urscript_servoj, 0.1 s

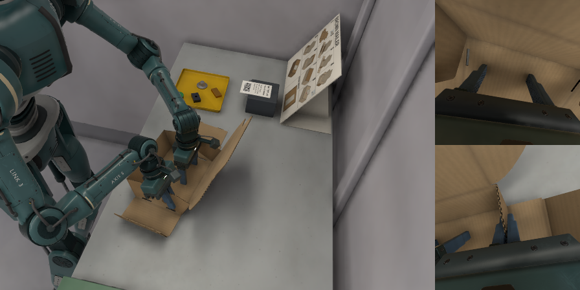R joints 27 25 -58 103 12 -90 75, 441 -129 44, 40 -14 -91, -32 -95 1, 3. L joints 48 12 -73 73 46 -80 43, 471 22 17, 8 -4 -100, -25 -97 2, 80. Torso joints 494. Base. Camera 552 -803 1016, 0 69 -72, 99 9 8
servoj([0.4663, 0.4380, -1.0037, 1.7964, 0.2022, -1.5760, 1.3050]) # right
rq_move(249) # right
servoj([0.8394, 0.2024, -1.2748, 1.2758, 0.8101, -1.3914, 0.7534]) # left
rq_move(69) # left
set_torso([0.494])
set_base([0.000, 0.000, 0.0000])

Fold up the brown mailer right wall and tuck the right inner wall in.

servoj([0.4651, 0.4412, -1.0020, 1.8147, 0.2020, -1.5890, 1.3077]) # right
rq_move(247) # right
servoj([0.8618, 0.2267, -1.2698, 1.3541, 0.8104, -1.4434, 0.7534]) # left
rq_move(60) # left
set_base([0.000, 0.000, 0.0001])
